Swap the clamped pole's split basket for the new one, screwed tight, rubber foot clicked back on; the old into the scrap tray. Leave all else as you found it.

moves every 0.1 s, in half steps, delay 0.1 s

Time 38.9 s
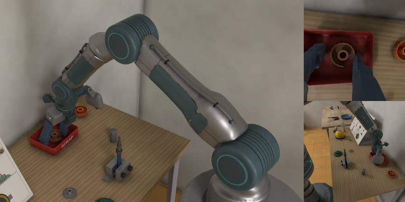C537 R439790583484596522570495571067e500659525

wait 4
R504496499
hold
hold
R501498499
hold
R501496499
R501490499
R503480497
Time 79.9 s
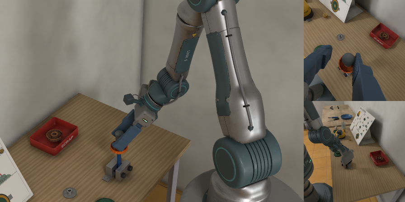C537 R488756541437577491496508600054e545617516

R518474504
R528460507500500500519
R538444509
R544434511500500500536
R544432511
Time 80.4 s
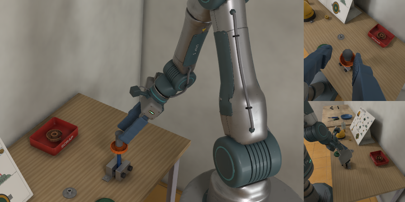C537 R494748543437577491496508600057e551613511

R538438509
R528452507
R518468502
R508484500
hold
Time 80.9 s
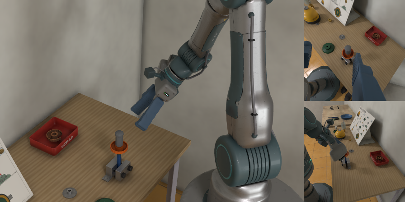C537 R503734545437577491496508600090e560606499

hold
hold
hold
hold
hold
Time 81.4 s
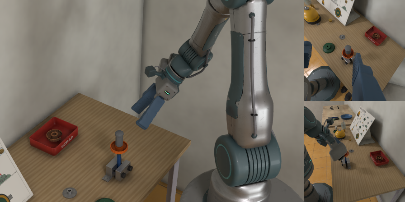C537 R503734545437577491496508600090e560606499

hold
hold
hold
hold
hold
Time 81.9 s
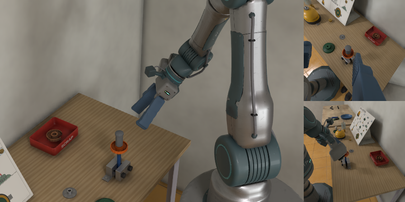C537 R503734545437577491496508600090e560606499

done
